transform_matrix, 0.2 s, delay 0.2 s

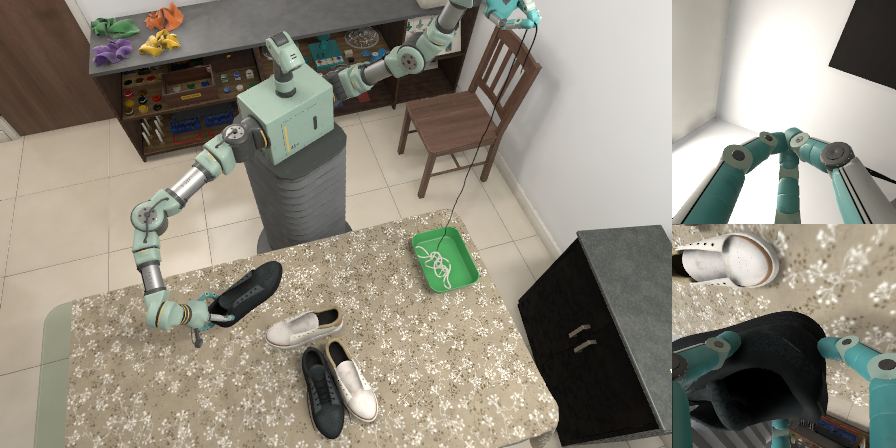R 364 -576 212, 3 51 -86, -81 -49 -32, 81, tips 0 -51 146, 35 21 146, -48 24 147. L 629 216 1053, 90 -40 16, -20 -72 -66, 0, tips 0 8 150, 2 -1 147, -8 1 148. Base. Camera 994 -568 1564, -41 32 -85, 64 77 -1
right matrix: 0.580 -0.814 0.030 0.364 -0.708 -0.486 0.512 -0.576 -0.403 -0.318 -0.858 0.212; gripper: 0.081; thumb: 0.000 -0.051 0.146; index: 0.035 0.021 0.146; middle: -0.048 0.024 0.147
left matrix: -0.381 -0.196 0.904 0.629 -0.569 -0.721 -0.396 0.216 0.729 -0.665 0.163 1.053; gripper: 0.000; thumb: 0.000 0.008 0.150; index: 0.002 -0.001 0.147; middle: -0.008 0.001 0.148
base: 0.000 0.000 0.000

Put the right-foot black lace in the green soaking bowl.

right matrix: 0.580 -0.814 0.029 0.364 -0.704 -0.482 0.521 -0.576 -0.410 -0.323 -0.853 0.169; gripper: 0.066; thumb: -0.001 -0.026 0.142; index: 0.026 0.018 0.145; middle: -0.019 -0.003 0.138
left matrix: -0.381 -0.197 0.903 0.628 -0.569 -0.720 -0.397 0.217 0.729 -0.665 0.163 1.008; gripper: 0.043; thumb: 0.000 -0.024 0.128; index: -0.029 0.016 0.118; middle: 0.027 0.016 0.118
